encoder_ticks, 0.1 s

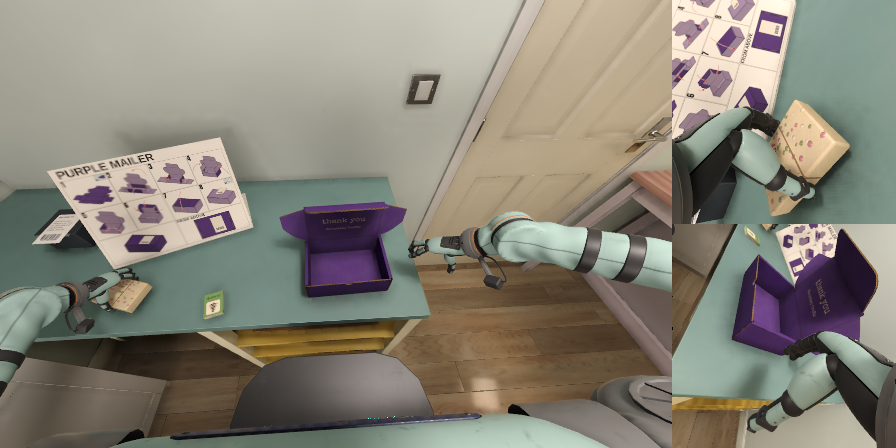R joints 35 86 -58 126 84 -37 0, 364 -260 118, 7 -5 -100, 53 85 0, 81, tips 13 -10 103, 17 88 105, 4 90 105. L joints -13 52 13 91 75 -55 -20, 360 567 29, 7 25 -97, -96 26 0, 72, tips 13 3 105, 18 -82 105, 4 -82 105. Torso joints 347. Base. Head -3 49. Camera 88 -3 622, 63 -3 -77, -5 -100 0
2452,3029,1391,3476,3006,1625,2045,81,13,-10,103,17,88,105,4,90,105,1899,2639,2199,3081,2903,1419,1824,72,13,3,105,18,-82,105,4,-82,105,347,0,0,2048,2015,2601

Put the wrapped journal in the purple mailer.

2451,3030,1391,3476,3006,1625,2045,81,13,-10,103,17,89,104,4,89,105,1880,2684,2223,3129,2932,1382,1880,57,13,-14,106,18,-71,106,4,-75,105,347,0,0,2048,2015,2600
